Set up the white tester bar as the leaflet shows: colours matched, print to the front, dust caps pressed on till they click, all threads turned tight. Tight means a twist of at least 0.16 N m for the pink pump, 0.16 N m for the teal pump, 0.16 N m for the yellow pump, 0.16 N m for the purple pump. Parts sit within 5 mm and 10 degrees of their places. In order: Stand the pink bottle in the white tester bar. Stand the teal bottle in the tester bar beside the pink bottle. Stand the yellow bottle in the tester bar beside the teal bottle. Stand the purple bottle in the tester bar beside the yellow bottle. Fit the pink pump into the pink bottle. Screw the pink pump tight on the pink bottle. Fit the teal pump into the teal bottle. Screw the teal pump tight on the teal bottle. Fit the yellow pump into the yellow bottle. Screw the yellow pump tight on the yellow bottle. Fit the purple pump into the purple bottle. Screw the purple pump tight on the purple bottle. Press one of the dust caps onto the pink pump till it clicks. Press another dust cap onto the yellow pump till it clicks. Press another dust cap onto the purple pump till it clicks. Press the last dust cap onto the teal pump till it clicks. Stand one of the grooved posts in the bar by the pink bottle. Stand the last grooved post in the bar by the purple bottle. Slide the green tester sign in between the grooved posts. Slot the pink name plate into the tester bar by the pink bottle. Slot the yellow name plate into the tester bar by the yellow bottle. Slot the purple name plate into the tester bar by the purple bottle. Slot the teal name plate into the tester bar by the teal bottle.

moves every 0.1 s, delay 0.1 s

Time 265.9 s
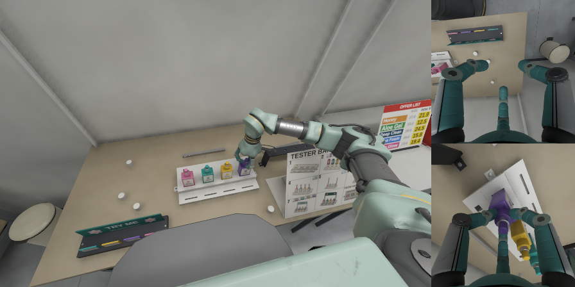C548 R536643351500600500419500441023t500481645i517510646m483510645e599580319 L373574281500600499420500440058t500537647i532482646m467482647e357543219 E488548

R501499499500529500500t500520490i472488483m522483485
R501499499500521500500t500522488i468488480m523480482
R501499499500518500500t500525486i465488476m525477479
R501499499500518500500m524476479
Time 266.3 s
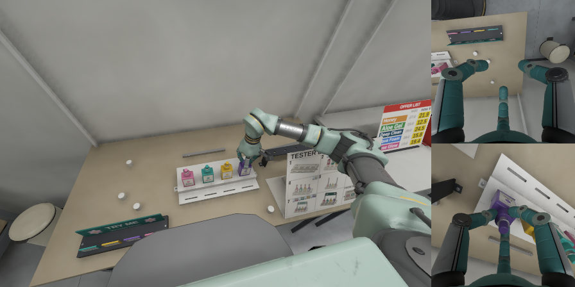C548 R536643351500600500402500480023t500481646i519507646m486513645e599583318 L373574281500600499420500440058t500537647i532482646m467482647e357543219 E488548

R501499499501519500500i464489476
R501499499500518500500m523475479
R501499499500517500500
R501499499500513500500t501525486i463491476m522474479
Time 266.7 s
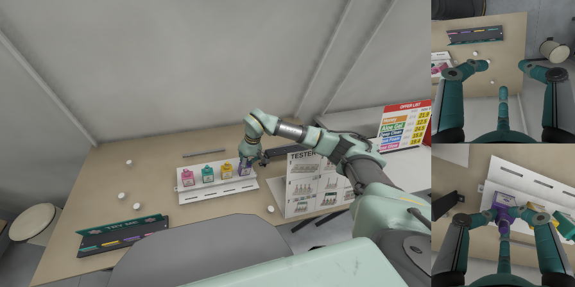C548 R536643351500600500400500502023t500481646i519506646m486513645e598585317 L373574281500600499420500440058t500537647i532482646m467482647e357543219 E488548

hold
Rt501525486i462493476m520472480
Rt501525486m520471480
Rt501525486i462494476m520470479
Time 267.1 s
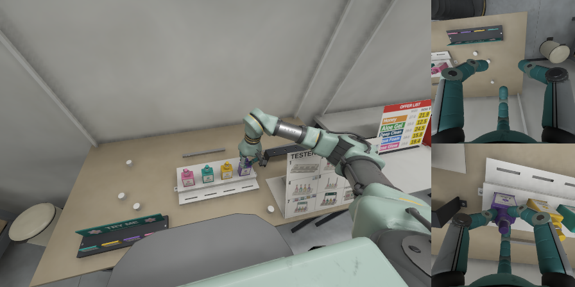C548 R536643351500600500401500512023t500481646i519505646m487514645e598586317 L373574281500600499420500440058t500537647i532482646m467482647e356543219 E488548

hold
Rt500513494i482496491m514483491
Rt500499500i503501501m503500499
Rt500498500i504502501m502501499
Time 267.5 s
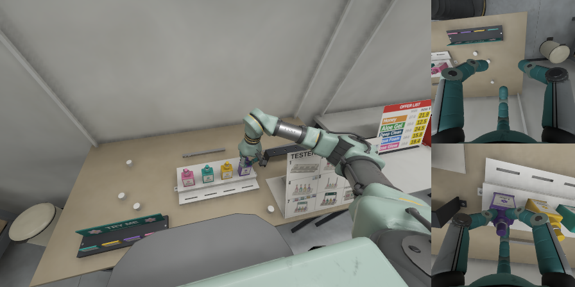C548 R536643351500600500401500513022t500481646i515504644m483514646e598586317 L373574281500600499420500440058t500537647i532482646m467482647e357543219 E488548

Rt500498500i504503501m500501500
Rt500497500i504503500m499500500
Rt500493500i507506500m493501500
Rt500493500i506507500m491501500
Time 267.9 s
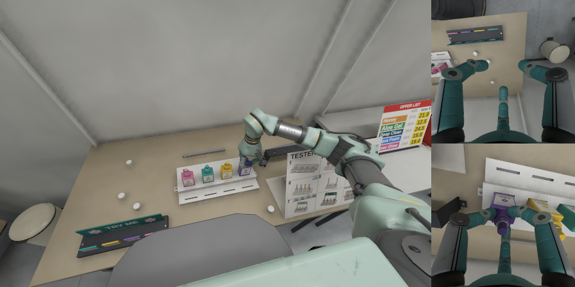C548 R536643351500600500401500513029t500478646i520506646m483516646e598586317 L373574281500600499420500440058t500537647i532482646m467482647e357543219 E488548

Ri504506501m493500501
Ri502504501m496499501
hold
hold
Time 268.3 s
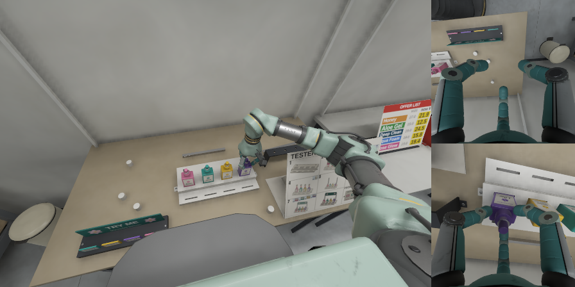C548 R536643351500600500401500513043t500471646i526514646m474516646e598586317 L373574281500600499420500440058t500537647i532482646m467482647e357543219 E488548

Ri500501500
Rt500499501
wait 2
E507504
E527513
E549524
E559528
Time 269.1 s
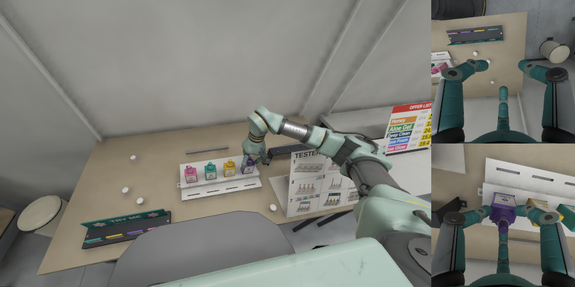C550 R542642349500600500402500519044t500470647i526515646m474516647e603585312 L376573289500600499417500444058t500537647i532482646m467482647e356542227 E491549

E547522
hold
hold
hold
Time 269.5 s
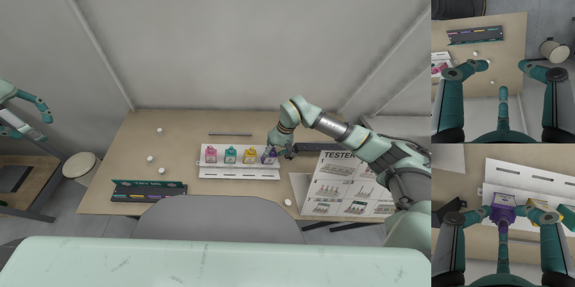C555 R564640340500600500407500537044t500470647i526515646m474516647e616584293 L389572312500600499408500460058t500537647i532482646m467482647e358540255 E502554

hold
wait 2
R501493499 L504505503500501500500t500497500i498501500m502500500
R501486499 L509514507500503500500t500495500i496502500m505502500
R501472499 L516528515500508500500t500495500
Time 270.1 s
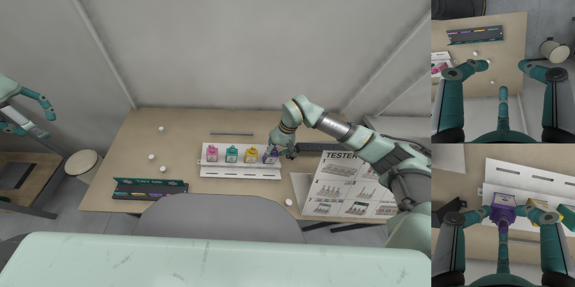C555 R564640340500600500407500537044t500470647i526515646m474516647e617583292 L390572313500600499408500461057t500536647i531482646m468482647e358540257 E502554

R500459499 L521540522500512500500t500496500i496502500m504502500
R500443499 L526549527501516500500t500496499i496502499m504502499
R500434499500501500500 L528553530501519500500t500489497i488507496m512507496
R501429499 L529555530501522500500t500497499i498501499m503502499
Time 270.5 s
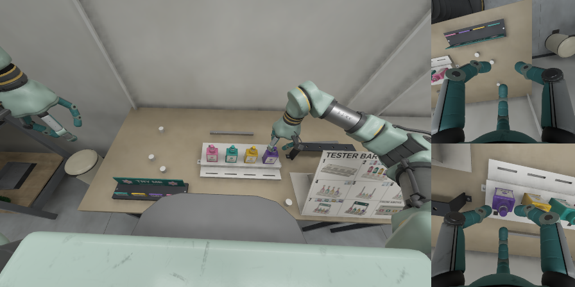C555 R564626340500600500407500537044t500470647i526515646m474516647e618576295 L396586321500600499403499474045t500530647i527485646m473485646e360542263 E502554

R501429499500502500500 L529556531501524499500t500503501i502499501m498499501
R502432498e501453508 L529556531501525499500i505497503
R502437497e501452505 L529556531501526499500
R505446495499501500500 L528554529501525500500
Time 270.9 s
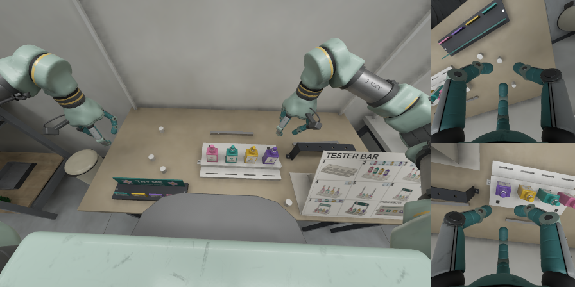C555 R564601340500600501408500539044t500470647i526515646m474516647e619559298 L407607333500600499400500504041t500529646i525486646m476486646e365547276 E502554

R507454494 L526551527502523500500
R511461492499502500500 L521546522502519500500
R514464490 L516542517501516500500
R518468487 L511541511501514500500
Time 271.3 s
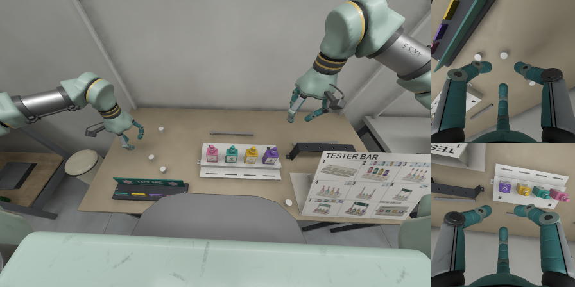C555 R567583338500600500409500540044t500470647i526515646m474516647e620546297 L416627343500600499405501533043t500530647i526485647m475485646e372554289 E502554

R521472485500501500500 L507543507501512500500
R523477483e515483480 L503547503501511500500
R525481482500501500500e516483477 L501548501501510500500
R529485480500501500500 L500541499501507500500
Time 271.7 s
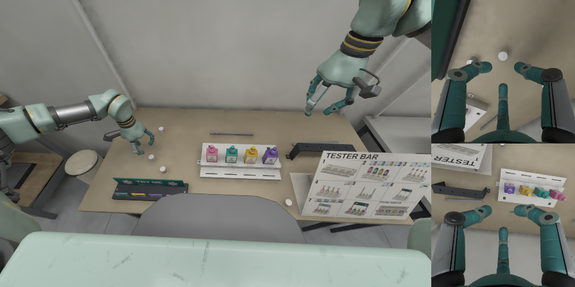C555 R574573333500600500409500542044t500470647i526515646m474516647e625538291 L419644347500600499412501548043t500530647i526485647m475485646e377562295 E502554

R532488478 L500529499
R538492473500501500500 L500514499
R544495469500502500500
R551497465
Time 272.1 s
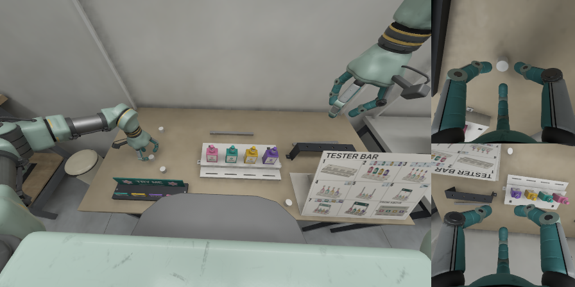C555 R585568326500600500410500543044t500470647i526515646m474516647e633535280 L419656347500600500415500553043t500530647i526485647m475485646e380569295 E502554

R555498462500502500500
R556499461
R554499463
R543502470499501499500 L500499499
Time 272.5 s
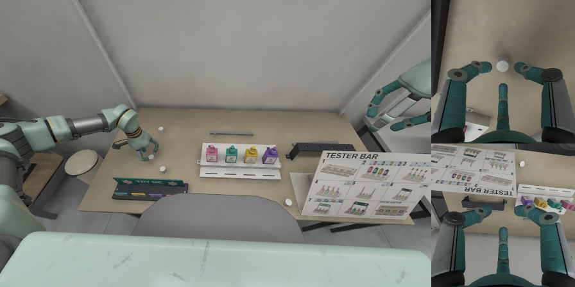C555 R605568313499600500411499545044t500470647i526515646m474516647e642537259 L419656347500600500415500553043t500530647i526485647m475485646e379569296 E502554

R531505478
R516511488
R506514495
R500511499
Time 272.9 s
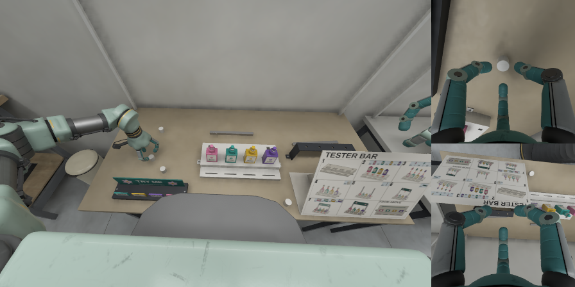C555 R618570304500600500411500546044t500470647i526515646m474516647e645541247 L419656347500600500415500553043t500530647i526485647m475485646e379569296 E502554

hold
hold
hold
hold
hold
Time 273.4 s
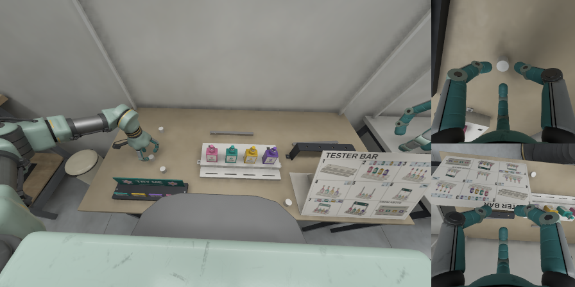C555 R619573304500600499411501546044t500470647i526515646m474516647e645542246 L419657347500600500415500553043t500530647i526485647m475485646e379569296 E502554

hold
R499498499
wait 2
L500506499
L500513499
L500520499
L500522499
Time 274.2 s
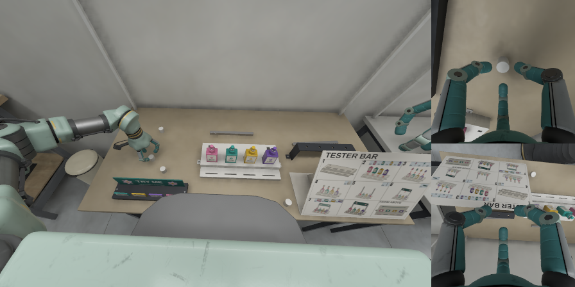C555 R619573304500600499411501546044t500470647i526515646m474516647e645542246 L419659347500600500415500553043t500530647i526485647m475485646e380570296 E502554

L499519499
L499513499
hold
L500501499
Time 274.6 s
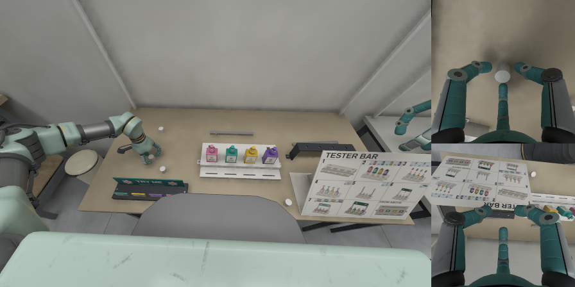C555 R619573304500600499411501546044t500470647i526515646m474516647e645542246 L419666347500600500415500553043t500530647i526485647m475485646e382574297 E502554

hold
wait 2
Lt500496500i496503499m503501500
Lt500495500i495503499m504502500
Lt500495500i495503500
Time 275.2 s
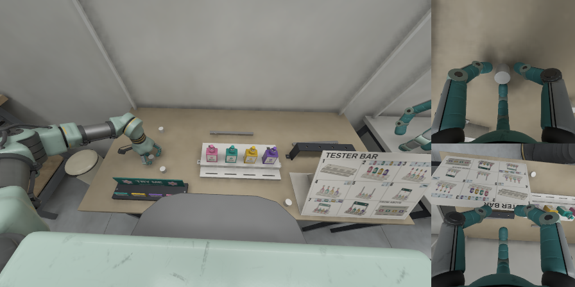C555 R619573304500600499411501546044t500470647i526515646m474516647e645542246 L419667347500600500415500553040t500528647i524486647m476486646e382575297 E502554

Lt500495500i496502500m503502500
Lt500495500i496502500m503502500
Lt500495500i496502500m503502500
Lt500495500i496502500m503502500
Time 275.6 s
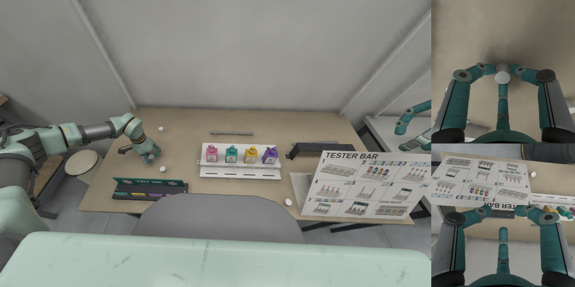C555 R619573304500600499411501546044t500470647i526515646m474516647e645542246 L419667347500600500415500553028t500521647i519489646m480488646e382575297 E502554

Lt500495500i496502500m503502500
Lt500499500i498501500m504502500
Lt500497498i495503497m504503498
Lt500490495i487508493m512507494
Lt500484492i481511488m518510489
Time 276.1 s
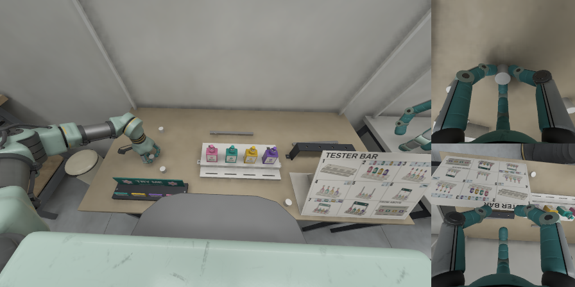C555 R619573304500600499411501546044t500470647i526515646m474516647e645542246 L419667347500600500415500553023t500518647i517490647m482490647e382575297 E502554

L500498499t500484492i481511489m519511489
L500493499
L500486499
L499472499
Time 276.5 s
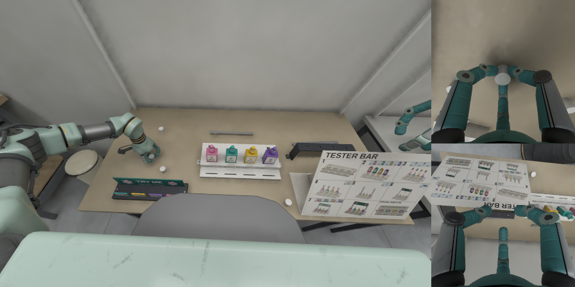C555 R619573304500600499411501546044t500470647i526515646m474516647e645542246 L420666347500600500415500553020t500517646i515491646m483490646e382575297 E502554

L499459499e492476500
L500447499500501500500
L501443499
L504446499
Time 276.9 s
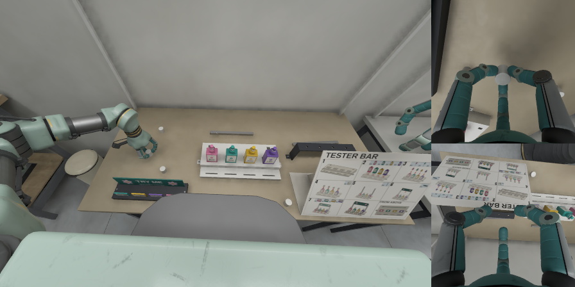C555 R619573304500600499411501546044t500470647i526515646m474516647e645542246 L419653347500600500415500553020t500517646i515491646m483490646e379566296 E502554

L506453498
L509460498
L511465498
L515469498
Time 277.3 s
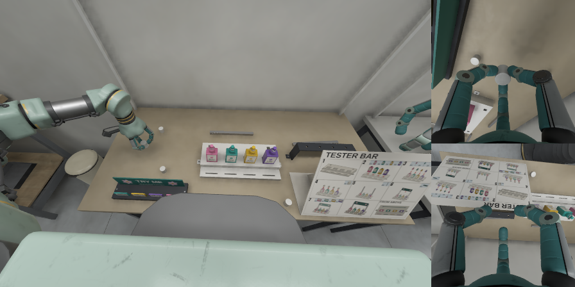C555 R619572304500600499411501546044t500470647i526515646m474516647e645542246 L421635347500600500416500554020t500517646i515491646m483490646e376558295 E502554

L519472498
L524475497
L527478497
L530482497
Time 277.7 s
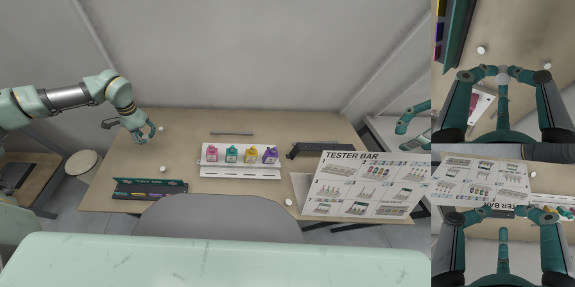C555 R619572304500600499411501546044t500470647i526515646m474516647e645542246 L428624347500600500416500554020t500517646i515491646m483490646e378553298 E502554

L532485497
L537489497
L543492497
L551495496e532498527
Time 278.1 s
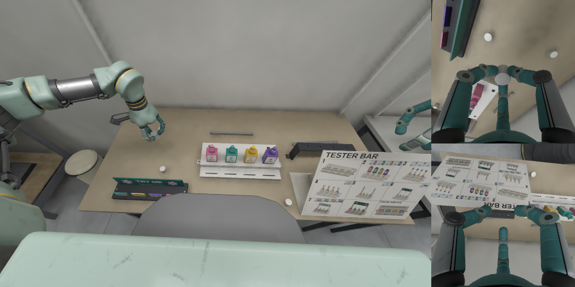C555 R619572304500600499411501546044t500470647i526515646m474516647e645542246 L440619346500600500416500554020t500517646i515491646m483490646e384551304 E502554

L558497495
L564498494
L568499494
L570499494
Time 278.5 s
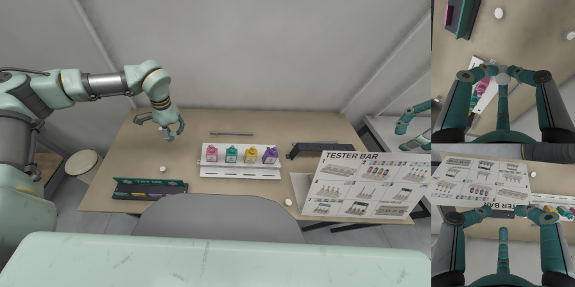C555 R619573304500600499411501546044t500470647i526515646m474516647e645542246 L458618345500600500416500554020t500517646i515491646m483490646e398551314 E502554

L568499495
L561499495
R498498498 L551500495
L534508496
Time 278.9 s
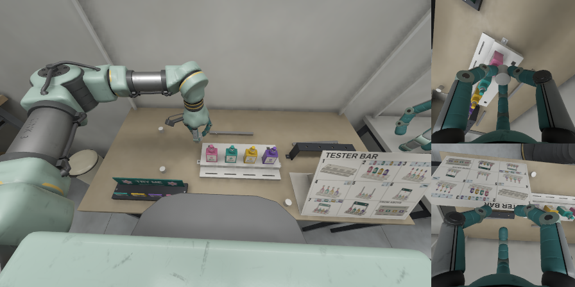C555 R618573304500600499411501546044t500470647i526515646m474516647e645542246 L486618343499600500416500554020t500517646i515491646m483490646e419553324 E502554

L518516497
L505521498500500499500
L500520499
L499513499
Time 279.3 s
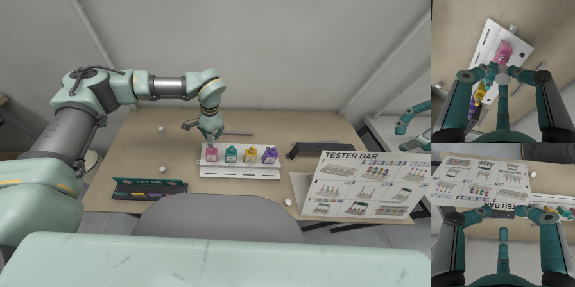C555 R618573304500600499411500546044t500470647i526515646m474516647e645542246 L496623342500600500416500554020t500517646i515491646m483490646e427557326 E502554

hold
hold
hold
hold
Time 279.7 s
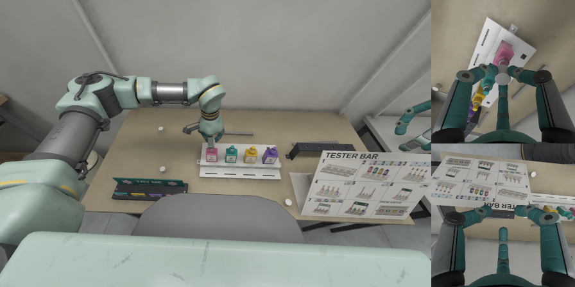C555 R618573304500600499411501546044t500470647i526515646m474516647e645542245 L496627342500600500416500554020t500517646i515491646m483490646e428559326 E502554

L497501499501500500500
L496504499
L496507498
L498509498
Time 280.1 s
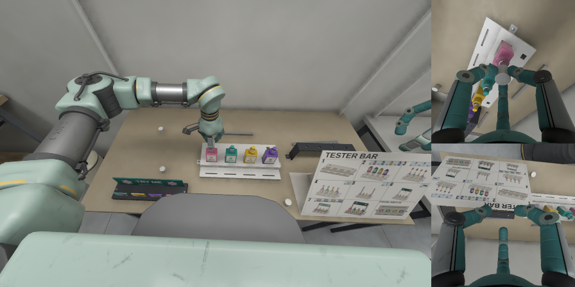C555 R618573304500600499411500546044t500470647i526515646m474516647e645542246 L496627342500600500416500554020t500517646i515491646m483490646e427560326 E502554

L499510498
L499511499
L499512499
L499512499
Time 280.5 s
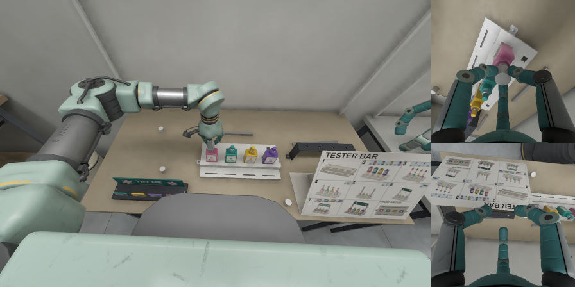C555 R618573304500600499411501546044t500470647i526515646m474516647e645542246 L496631342500600500416500554020t500517646i515491646m483490646e427562326 E502554

L499511499
L498508499
L498507499
hold
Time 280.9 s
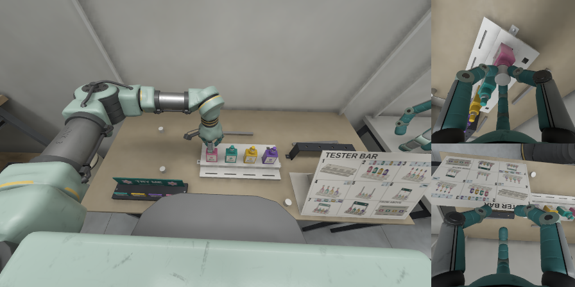C555 R618573304500600499411500546044t500470647i526515646m474516647e645542246 L496635342500600501416500554020t500517646i515491646m483490645e428565326 E502554

hold
L498503499
L498500499
L498498498
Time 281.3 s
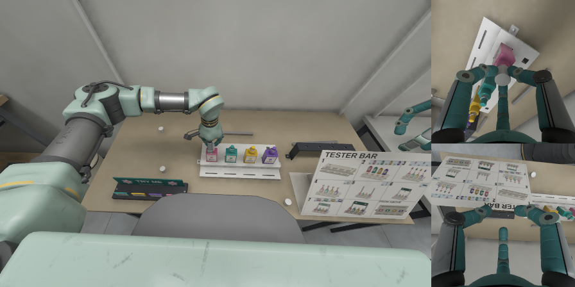C555 R618573304500600499411500546044t500470647i526515646m474516647e645542246 L496635343500600501416500554020t500517646i515491646m483490645e428565326 E502554

L499496498
hold
hold
hold
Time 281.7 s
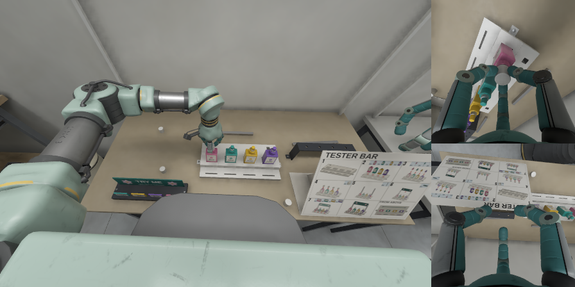C555 R618573304500600499411501546044t500470647i526515646m474516647e645542246 L496634342500600500416500554020t500517646i515491646m483490645e427564325 E502554

hold
hold
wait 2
L499500499
hold
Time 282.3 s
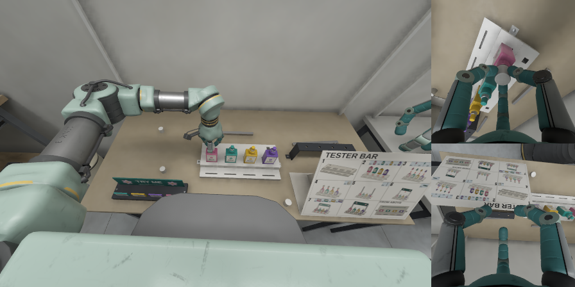C555 R618573304500600499411500546044t500470647i526515646m474516647e645542246 L496634342500600500416500554020t500517646i515491646m483490645e427564325 E502554

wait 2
Lt500489495i486509493m514509493
Lt500496499i495503498m505503498
Lt500501500i501500500m499500500
L498499499t500502500i502499500m498499500
Lt500503499i502498499m498499499
Lt500504500i503498500m497498500
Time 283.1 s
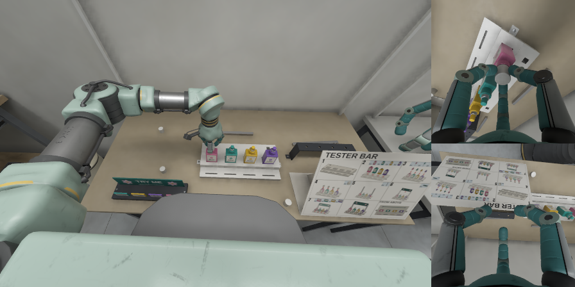C555 R618573304500600499411500546044t500470647i526515646m474516647e645542246 L496634342500600500416500554024t500519646i517490646m481489646e428564325 E502554

L499499499t500508500i507496500m493496500
Lt500507501m494496501
Lt500505500m497498500
Lm499500500
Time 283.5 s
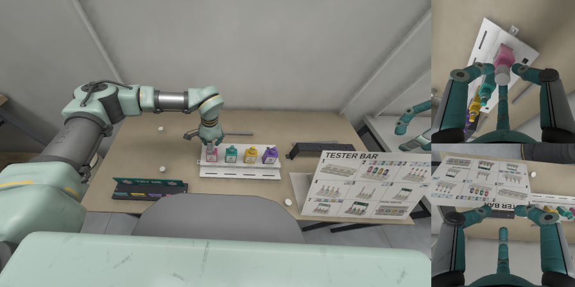C555 R618573304500600499411501546044t500470647i526515646m474516647e645542246 L495634342500600500416500554038t500526646i523487646m476486646e427564325 E502554

hold
hold
L499492499t500502501i501499501m499499501
L499485499
L498475499t500501500
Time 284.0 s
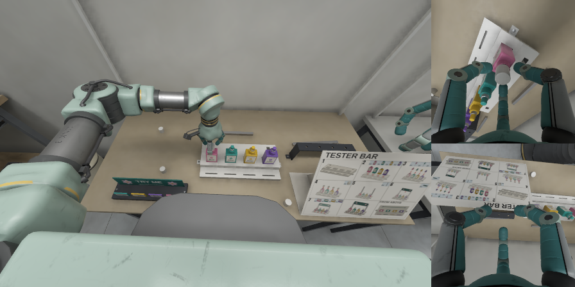C555 R618573304500600499411501546044t500470647i526515646m474516647e645542246 L496633342500600500416500554043t500529647i525485647m474485647e427564325 E502554

L496470498
L490470497
L483476495
L472485493
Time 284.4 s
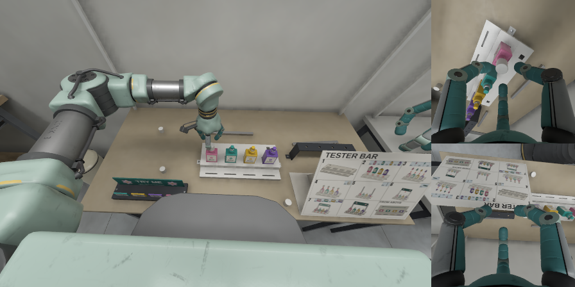C555 R618573304500600499411500546044t500470647i526515646m474516647e645542246 L494624342500600501416500554044t500530646i526485647m474485647e425558326 E502554

L461492492
L448497490
L438499487
L432499486
